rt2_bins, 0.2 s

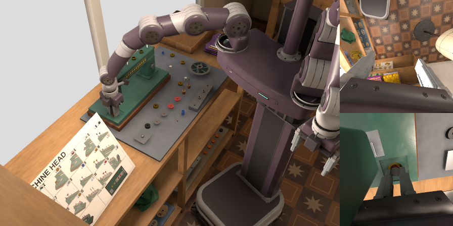R 502 -442 78, 0 -1 -100, -33 94 -1, 19. L 294 359 432, 0 0 -100, 0 100 0, 94. Base. Camera 946 574 1230, -41 -54 -73, -79 61 -1

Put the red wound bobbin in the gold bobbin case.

0 128 128 125 128 128 128 255 128 128 128 128 128 128 0 128 128 128
